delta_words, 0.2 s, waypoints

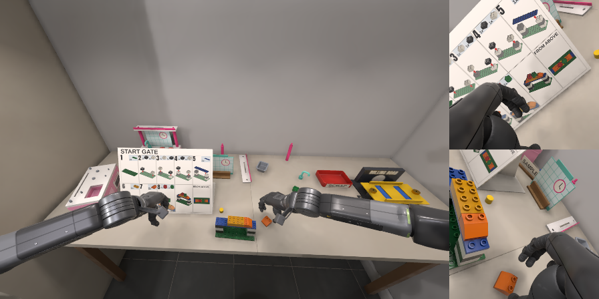R 185 619 373, 0 100 0, -56 0 83, 48, tips 15 15 124, 24 79 125, 7 78 125, -10 40 66, -21 39 59. L -237 551 331, 0 100 0, -11 0 -99, 48, tips 15 -15 124, 23 -78 125, 6 -78 125, -10 -40 66, -22 -39 59. Base. Camera 1484, 0 60 80, 100 0 0

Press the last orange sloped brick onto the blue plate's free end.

R down 1 tipaway 0 open 1t500499500i500499500m500500500r500501499l500500499 L left 90 ccw 1 close 1t499500499i500500500m500500500r500500500l501500499 B500500500
